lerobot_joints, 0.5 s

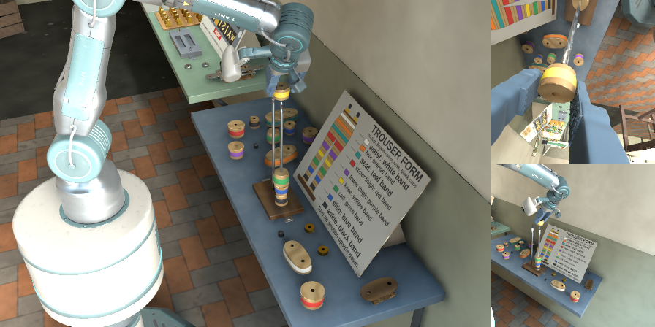R joints 25 12 99 32 82 -114, 492 -76 374, 7 54 -84, -99 16 2, 39. Torso joints 109. Base. Camera -8 -1138 1041, 29 74 -60, 92 -39 -4
{"j1.pos": 25.4, "j2.pos": 12.4, "j3.pos": 98.9, "j4.pos": 31.8, "j5.pos": 81.5, "j6.pos": -114.2, "grip.pos": 44, "t1.pos": 108.6, "forward.pos": 0.0, "left.pos": 0.0, "turn_left.pos": 0.0}

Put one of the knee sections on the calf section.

{"j1.pos": 25.7, "j2.pos": 13.9, "j3.pos": 100.7, "j4.pos": 32.1, "j5.pos": 79.3, "j6.pos": -116.0, "grip.pos": 33, "t1.pos": 108.6, "forward.pos": 0.0, "left.pos": 0.0, "turn_left.pos": 0.0}
